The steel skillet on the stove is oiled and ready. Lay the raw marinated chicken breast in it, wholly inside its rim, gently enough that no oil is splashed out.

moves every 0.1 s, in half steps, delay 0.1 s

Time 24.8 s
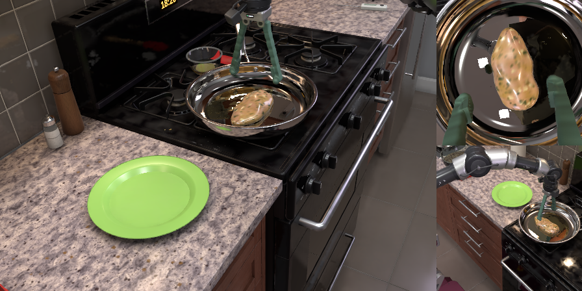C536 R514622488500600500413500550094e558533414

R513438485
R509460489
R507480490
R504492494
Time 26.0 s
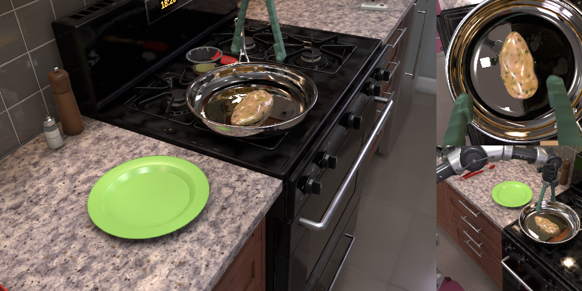C536 R515610486500600499413500550094e560526410

hold
hold
hold
hold
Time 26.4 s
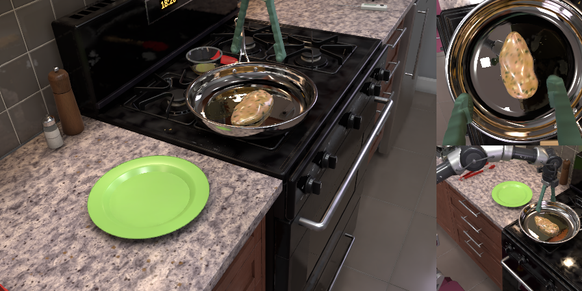C536 R515610486500600499413500550094e560526410

hold
hold
hold
hold
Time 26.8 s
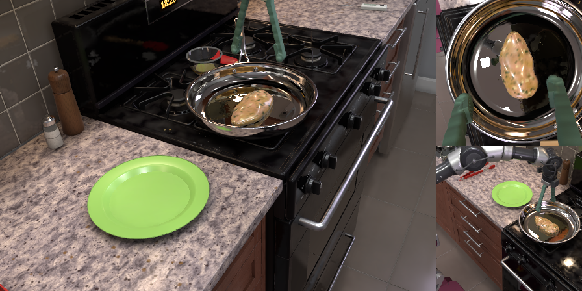C536 R515610486500600499413500550094e560526410

hold
hold
hold
hold
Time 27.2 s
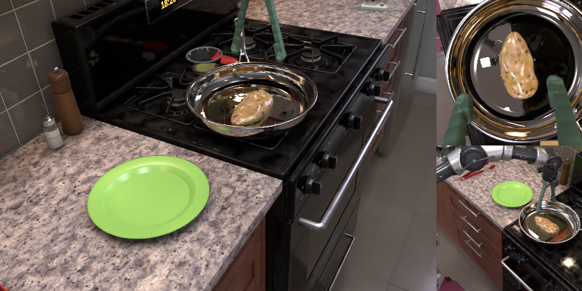C536 R515610486500600499413500550094e560526410

hold
hold
hold
hold
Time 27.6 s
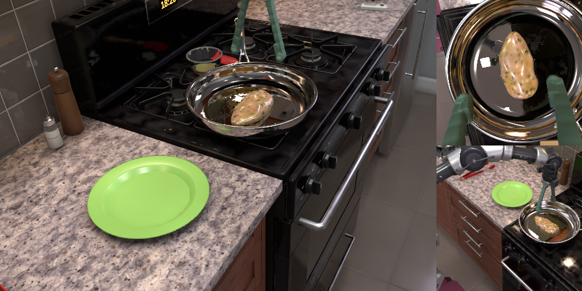C536 R515610486500600499413500550094e560526410

done
